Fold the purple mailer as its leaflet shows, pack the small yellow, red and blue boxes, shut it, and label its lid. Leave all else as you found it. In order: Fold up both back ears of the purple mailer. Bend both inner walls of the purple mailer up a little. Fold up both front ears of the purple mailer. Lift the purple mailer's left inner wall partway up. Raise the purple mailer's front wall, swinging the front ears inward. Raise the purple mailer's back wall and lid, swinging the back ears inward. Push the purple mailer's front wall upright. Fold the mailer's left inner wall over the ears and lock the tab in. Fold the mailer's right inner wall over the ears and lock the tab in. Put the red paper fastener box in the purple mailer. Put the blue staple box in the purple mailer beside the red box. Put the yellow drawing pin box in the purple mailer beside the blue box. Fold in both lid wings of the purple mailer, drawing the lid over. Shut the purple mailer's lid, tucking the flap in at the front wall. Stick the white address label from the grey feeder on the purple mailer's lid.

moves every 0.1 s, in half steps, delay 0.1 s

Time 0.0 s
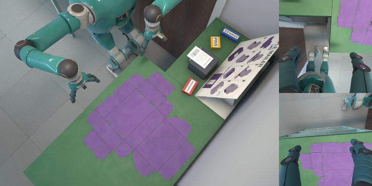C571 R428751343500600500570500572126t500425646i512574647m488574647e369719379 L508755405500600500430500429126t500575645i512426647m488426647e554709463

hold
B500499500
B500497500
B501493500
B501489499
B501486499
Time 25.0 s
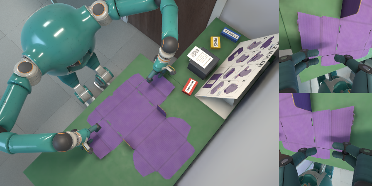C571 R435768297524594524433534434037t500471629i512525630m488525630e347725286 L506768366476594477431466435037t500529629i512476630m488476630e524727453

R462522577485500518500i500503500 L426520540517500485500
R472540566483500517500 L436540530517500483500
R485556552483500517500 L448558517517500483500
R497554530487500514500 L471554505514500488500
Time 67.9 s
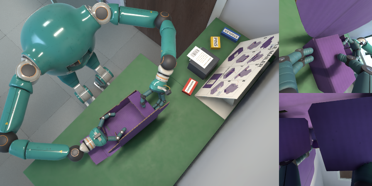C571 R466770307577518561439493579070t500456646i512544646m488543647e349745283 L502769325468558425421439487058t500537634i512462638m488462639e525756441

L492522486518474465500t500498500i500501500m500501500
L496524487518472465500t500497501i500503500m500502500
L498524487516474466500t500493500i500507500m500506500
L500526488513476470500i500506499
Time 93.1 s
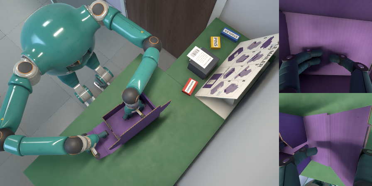C571 R445781289527594521426534442039t500472630i512528631m488528631e355729284 L484788323500600492422495437017t500517629i512485630m488481631e509746396

R524458516499500492500
R527460521492500490500i500495499m500495499 Lm500495507
R532464526486500489500 Lm500496507
R537468531480500488500m500497500 Lm500497507
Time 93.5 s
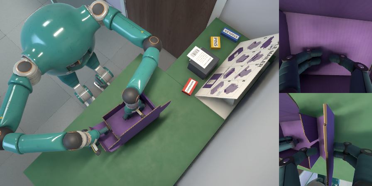C571 R448773292532593519427536442035t500472630i512525630m488525630e356726284 L484788323500600492422495437017t500517629i512485630m488481631e509746396

R541478532475500490500i500498500m500498500 Lm500497507
R541484532477500492500i500499500m500499500 Lm500497507
R538492529481502495500i500501501m500500501 Lm500498507
R531494522485502495500i500502501m500500501
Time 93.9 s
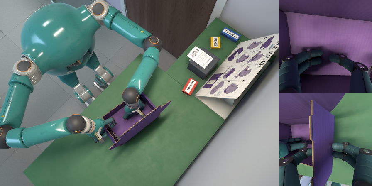C571 R458767300539592501430531436033t500473630i512522630m488523630e363723285 L484788323500600492422495437016t500517629i512485630m488483631e509746396

R506484501493500493500i500503501m500501501
R479472480502496486500i500503500 Lm500498506
R454458460510492479500m500501500e408498504
R442452447513490474500e386498513
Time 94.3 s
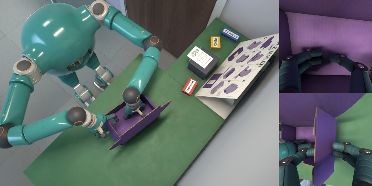C571 R457762299546589499433534434035t500473630i512525631m488525631e354722285 L484788323500600492422495437015t500517629i512485630m488484631e510746396

R440460435513488472500
R444476427513490472500
R456490436510492477500 Lm500497505
R471496454507494485500
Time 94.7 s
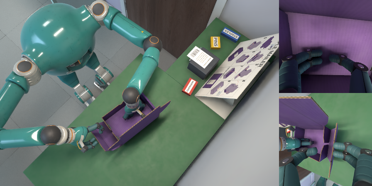C571 R445754285563577511447553434036t500473630i512526630m488525631e334724290 L484788323500600492422495437015t500517629i512485630m488485631e509746396

R488500476
R496502489 L498520498
R500502498500500500500
R500502498
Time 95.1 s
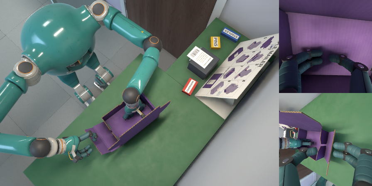C571 R442754281566574514451557433036t500473630i512526630m488525631e332724290 L484788323500600492422495437014t500517629i512485630m488485631e509746396

Lm500496505
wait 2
Lm500496505
R502504498
R503504496 Lm500495505
hold
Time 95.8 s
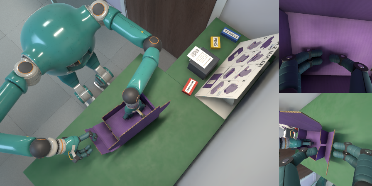C571 R442754281566573514451557433036t500472630i512526630m488525631e332724290 L484788323500600492422495437015t500517629i512485630m488485631e509746396

hold
hold
R480518474499496492500
R462536451499494484500 Lm500496506
